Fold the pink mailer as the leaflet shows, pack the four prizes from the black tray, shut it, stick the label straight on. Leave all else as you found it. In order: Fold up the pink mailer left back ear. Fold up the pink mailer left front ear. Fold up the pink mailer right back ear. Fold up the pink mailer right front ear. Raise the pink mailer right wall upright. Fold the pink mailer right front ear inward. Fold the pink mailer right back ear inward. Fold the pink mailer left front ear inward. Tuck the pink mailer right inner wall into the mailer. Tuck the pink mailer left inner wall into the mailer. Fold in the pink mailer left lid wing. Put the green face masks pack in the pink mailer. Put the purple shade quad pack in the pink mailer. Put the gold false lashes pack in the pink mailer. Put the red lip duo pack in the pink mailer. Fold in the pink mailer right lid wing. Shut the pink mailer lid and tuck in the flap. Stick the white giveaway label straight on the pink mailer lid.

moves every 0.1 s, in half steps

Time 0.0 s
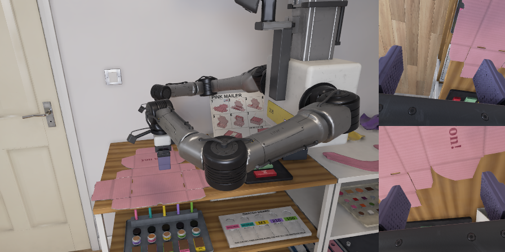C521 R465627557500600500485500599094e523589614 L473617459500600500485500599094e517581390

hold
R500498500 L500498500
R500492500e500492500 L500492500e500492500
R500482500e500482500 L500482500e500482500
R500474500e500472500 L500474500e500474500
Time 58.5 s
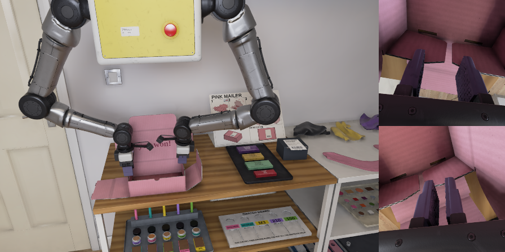C521 R487647516491597524503476597017e566578482 L430653505499600508512508401043e359569492

R502456498480528516533
R509458495479526514500
R515462493479526514500
R523468494481528514500
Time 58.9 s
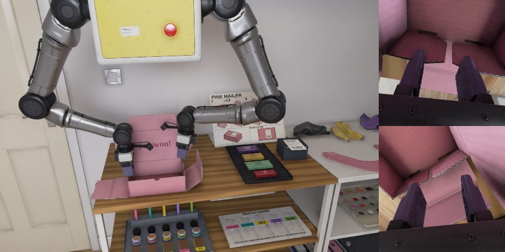C521 R489638515484598512524493597050e570576480 L430653505499600508512508401043e359569492

R531476495480528516500
R537484493480526516500
R541492494481526514500
R541498492479526514500
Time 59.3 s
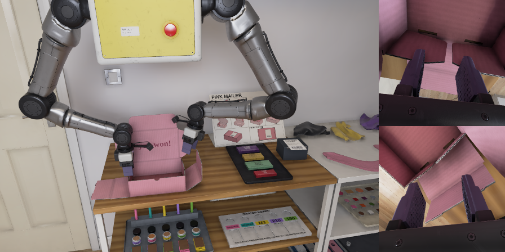C521 R496634514474597502543510590050e579571477 L430653505499600508512508401043e358569492

R541500494478526516500
R543500494480526516500
R543500494481528514500
R541502494481528514500
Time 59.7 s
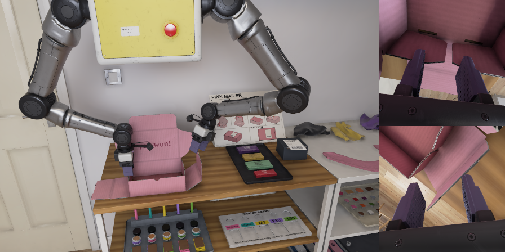C521 R505634512463593494558528577050e587564474 L430653505499600508512508401043e358569492

R539506493480526516500
R539514495478526516500
R535522495479526514500
R526528496481526514500
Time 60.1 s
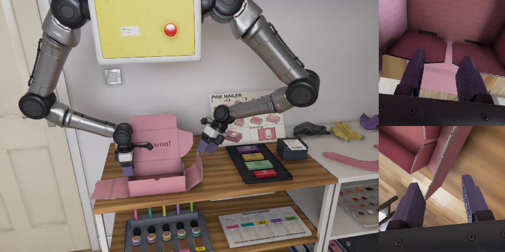C521 R512637511451586489567546559050e593559473 L430653505499600508512508401043e358569492

R520534498481526514500
R514538501481528514500
R508540501480528516500
R504542500480526516500
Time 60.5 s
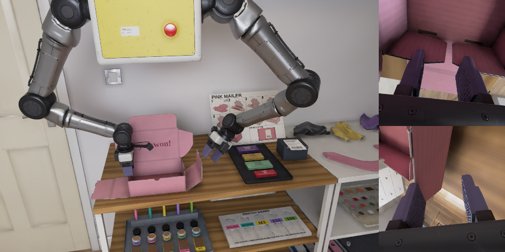C521 R516644511439578488570561537050e593560472 L430653505499600508512508401043e359569492

R504542500481526514500
R504540500479528514500
R506540501479528514500
R504532500485520513500
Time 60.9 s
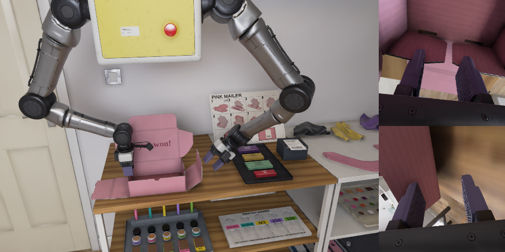C521 R517653511428569490568572513050e587564471 L430653505499600508512509401043e359569492

R500516500493510505500
hold
hold
hold
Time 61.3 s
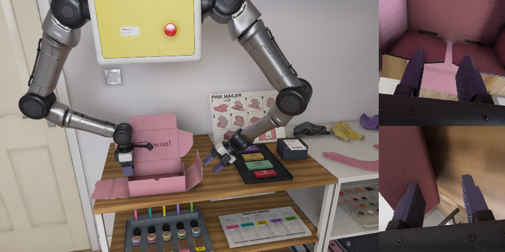C521 R516655512426567492567574508050e585565470 L430653505499600509512509401043e359569492

R463500493
R425500489
R407498488500500498500
R417498488501500490500
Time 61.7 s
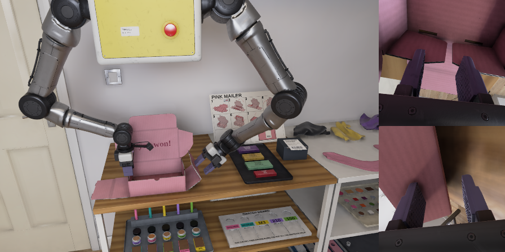C521 R504655510427568492567574508050e581569471 L430653505499600509512509401043e359569492

R439496490502500478500
R457494492503500468500
R472494494503500464500
R476496496505500462500
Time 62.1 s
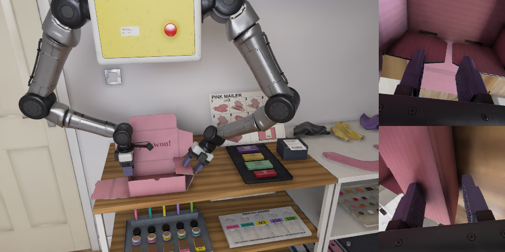C521 R494654508442581493580559509050e575572469 L430653505499600509512509401043e359569492

R478496498506500460500
R478498498506500460500
R480500498506500460500
R480502498505500462500
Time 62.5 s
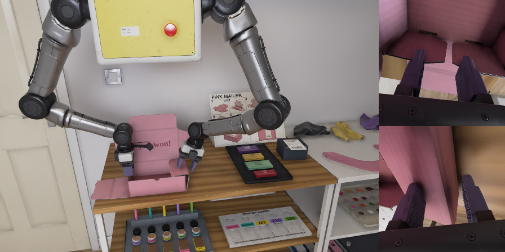C521 R490653508463593496592537511050e565577465 L430653505499600509512509401043e359569492

R478504496503500462500
R478506496503500462500
R480506496505500464500
R486508497505500470497e453514510
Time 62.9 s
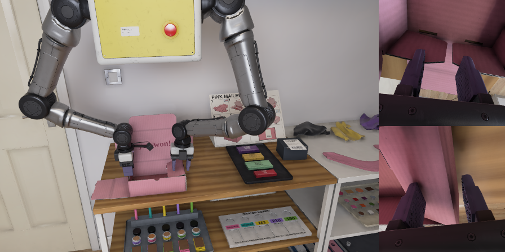C521 R485654508492600499599508512050e552581464 L430653505499600509512509401043e359569492

R492522497502500482500
R502536500501500492494
R506542501500500496500
R508540501501500492500
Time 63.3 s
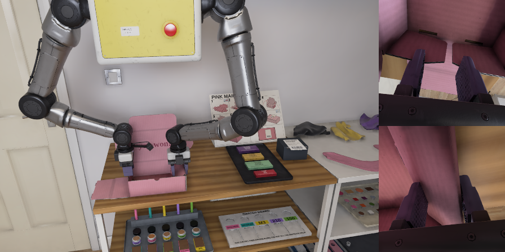C521 R484660508501600500599499511044e547583466 L430653505499600509512509401043e359569492

R508536501501500488500
R508528499501500488490
R508516501501500492500
R506506501500500498490
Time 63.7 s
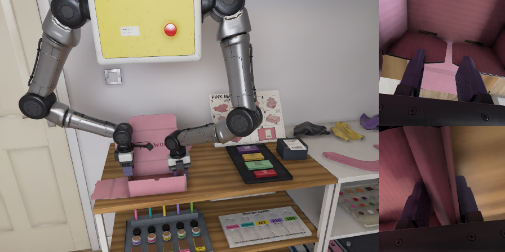C521 R486665508508600501599492512035e544583468 L430653505499600509512509401043e359569492

R508504501500500500490
R510504501500500498490
R514504501500500498490
R514504501500500498490
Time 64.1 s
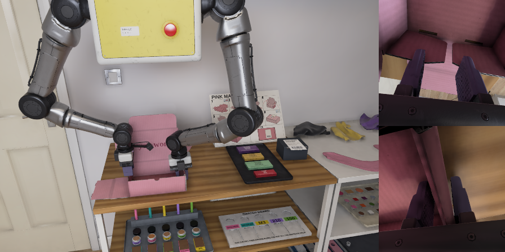C521 R487666508507600501599493512025e545583467 L430653505499600509512509401043e359569492

R512504501500500504490
R508502499499500508490
R506502499499500506490
R506502501500500502491
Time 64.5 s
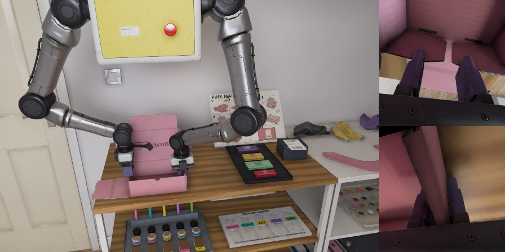C521 R488666508502600500599498512016e547583467 L430653505499600508512508401043e358569492

R504502500500500498492
R504502500500500496493
R502502500500500496493
R502502500500500498493
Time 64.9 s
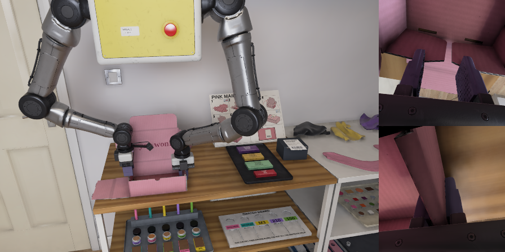C521 R488666508502600500599498512012e548582467 L430653505499600508512508401043e359569492

R502502500500500498494
hold
R500502500500500496523
hold
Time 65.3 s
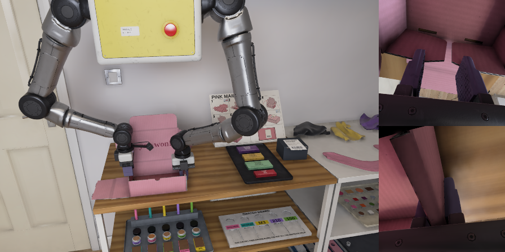C521 R488666508501600500599499512011e548582467 L430653505499600508512508401043e359569492

hold
hold
hold
hold
hold
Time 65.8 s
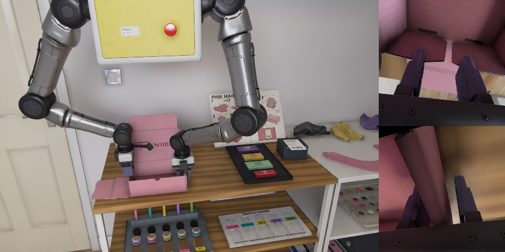C521 R488666508503600500599497512034e548583467 L430653505499600508512508401043e359569492

R494500499500500496500
R486500497501500490490
R486500497501500488500
R500500500501500494466
